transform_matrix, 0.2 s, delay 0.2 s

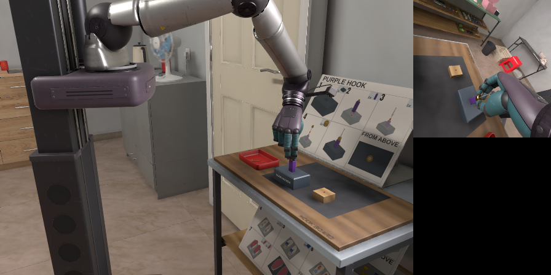R 543 -1 100, 1 0 -100, -44 -90 -1, 7, tips 14 36 124, 23 60 125, 6 56 125, -11 43 56, -22 42 51. Base. Camera 273 -898 461, 3 95 -32, 100 -4 -3
matrix: 0.900 -0.436 0.009 0.543 -0.436 -0.900 0.002 -0.001 0.008 -0.006 -1.000 0.100; gripper: 0.007; thumb: 0.014 0.036 0.124; index: 0.023 0.060 0.125; middle: 0.006 0.056 0.125; ring: -0.011 0.043 0.056; little: -0.022 0.042 0.051
base: 0.000 0.000 0.000

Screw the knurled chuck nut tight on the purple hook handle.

matrix: 0.021 -1.000 0.005 0.546 -1.000 -0.021 0.000 -0.002 0.000 -0.005 -1.000 0.100; gripper: 0.000; thumb: 0.018 0.047 0.120; index: 0.023 0.056 0.123; middle: 0.006 0.054 0.124; ring: -0.010 0.043 0.056
